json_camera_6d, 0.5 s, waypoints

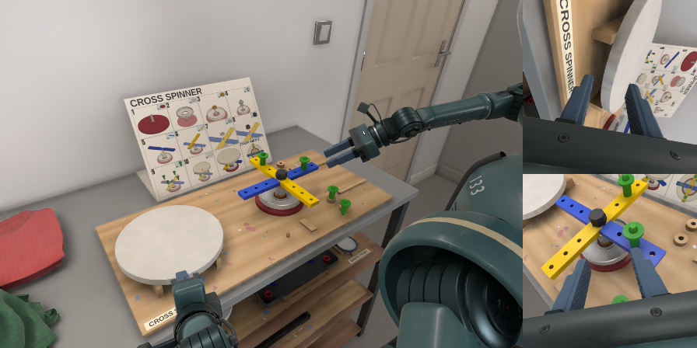R 186 -44 881, -85 41 32, 5 -53 84, 47. L -146 217 615, -36 -9 93, -14 -98 -15, 38. Base. Camera 588, 3 -84 -54
{"right": {"position": [0.186, -0.044, 0.881], "rotation": [-0.517, -0.739, -0.433, 0.055, -0.533, 0.845], "gripper": 0.047}, "left": {"position": [-0.146, 0.217, 0.615], "rotation": [-0.922, 0.187, -0.339, -0.142, -0.978, -0.154], "gripper": 0.038}, "base": [0.000, 0.000, 0.000]}

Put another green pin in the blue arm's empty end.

{"right": {"position": [0.249, 0.027, 0.859], "rotation": [-0.572, -0.659, -0.488, -0.092, -0.539, 0.837], "gripper": 0.047}, "left": {"position": [-0.146, 0.217, 0.615], "rotation": [-0.921, 0.188, -0.340, -0.144, -0.978, -0.152], "gripper": 0.038}, "base": [0.000, 0.000, 0.000]}
